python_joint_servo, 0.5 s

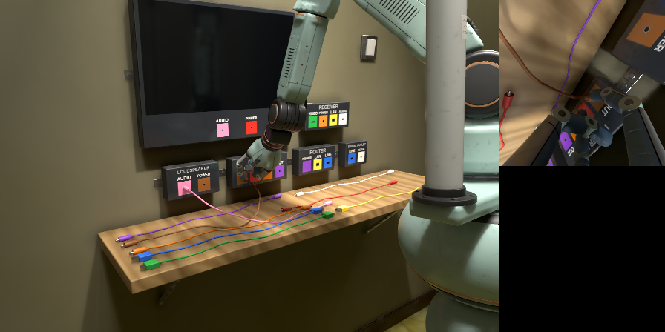R joints -26 37 125 41 -30 -17, 507 175 900, 65 -1 -76, 76 -2 65, 34, tips 0 29 102, 20 11 147, -20 11 147. Torso joints 312. Base. Camera -368 763 1171, 81 -54 -22, -56 -83 -1
arm.servo_j([-0.461, 0.642, 2.175, 0.719, -0.524, -0.296])
arm.gripper.move(0.034)
arm.move_thumb(0.000, 0.029, 0.102)
arm.move_index(0.020, 0.011, 0.147)
arm.move_middle(-0.020, 0.011, 0.147)
torso.move(0.312)
base.move(0.000, 0.000, 0.000)

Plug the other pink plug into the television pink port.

arm.servo_j([-0.532, 0.545, 2.222, 1.255, -0.581, -0.475])
arm.gripper.move(0.033)
